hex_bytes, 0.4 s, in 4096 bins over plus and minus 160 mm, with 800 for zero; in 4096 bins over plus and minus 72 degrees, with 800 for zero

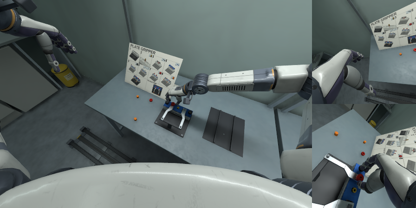R 104 521 382, 1 100 0, -85 0 53, 33, tips 15 23 124, 24 70 126, 6 71 125, -10 41 60, -22 40 54. L -331 215 354, 0 100 0, -1 0 -100, 96, tips 15 12 123, 21 -106 124, 4 -106 125, -13 -107 122, -28 -104 102. Camera 628, 0 82 58, 100 0 0

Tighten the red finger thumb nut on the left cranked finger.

7FF8037FA80A801524ACE8008008008008008008008008008017ED8428057EC82E8017FF800800800800000800800800800800800800800800800800800800800800
